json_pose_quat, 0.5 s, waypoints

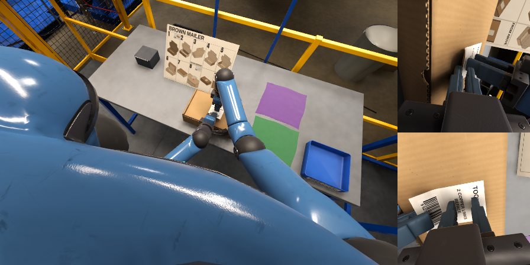R 551 121 92, 1 0 -100, 100 2 1, 27. L 484 120 100, 86 2 -51, 51 1 86, 9. Base. Camera 82 24 814, 36 17 -92, 42 -91 0
{"right": {"position": [0.551, 0.121, 0.092], "rotation": [0.003, 0.700, 0.714, 0.004], "gripper": 0.027}, "left": {"position": [0.484, 0.120, 0.100], "rotation": [0.342, 0.609, 0.621, 0.355], "gripper": 0.009}, "base": [0.000, 0.000, 0.000]}

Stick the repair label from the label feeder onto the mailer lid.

{"right": {"position": [0.550, 0.121, 0.087], "rotation": [0.000, 0.700, 0.714, 0.000]}, "left": {"position": [0.484, 0.120, 0.099], "rotation": [0.342, 0.609, 0.622, 0.355]}}
